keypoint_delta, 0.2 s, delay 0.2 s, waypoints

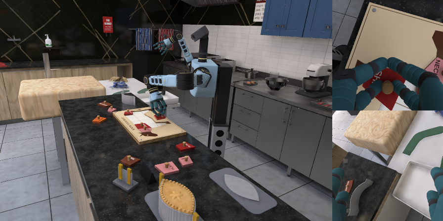R -62 206 2159, -79 60 11, 44 44 79, 112, tips 19 -66 131, 19 66 131, -19 66 131, -19 -66 131. L -18 513 1352, 33 88 -36, -71 -2 -70, 0, tips 19 6 130, 19 -7 130, -19 -13 131, -19 13 131. Base. Camera 612, 1 34 94, 100 -3 0

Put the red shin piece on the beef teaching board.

R500500499499500501499500501 L507526504503500502508499510t500498499i500503498m500506498r500494498 B500500500
